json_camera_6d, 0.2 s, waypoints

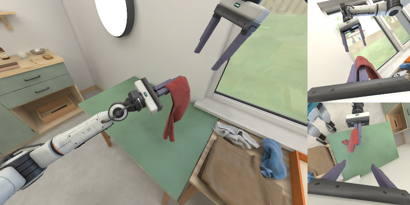R 198 -167 415, -29 61 74, -36 -78 51, 100. L 102 -87 437, 87 -45 21, 49 81 -31, 4. Base. Head 0 41. Camera 629, 0 -75 -66
{"right": {"position": [0.198, -0.167, 0.415], "rotation": [-0.887, 0.119, -0.446, -0.362, -0.781, 0.509], "gripper": 0.100}, "left": {"position": [0.102, -0.087, 0.437], "rotation": [0.032, -0.369, -0.929, 0.494, 0.814, -0.306], "gripper": 0.004}, "base": [0.000, 0.000, 0.000], "head": [0.001, 0.720]}

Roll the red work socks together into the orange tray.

{"right": {"position": [0.198, -0.167, 0.415], "rotation": [-0.887, 0.119, -0.446, -0.361, -0.781, 0.509], "gripper": 0.100}, "left": {"position": [0.100, -0.090, 0.435], "rotation": [-0.071, -0.470, -0.880, 0.533, 0.728, -0.432], "gripper": 0.000}, "base": [0.000, 0.000, 0.000], "head": [0.001, 0.720]}
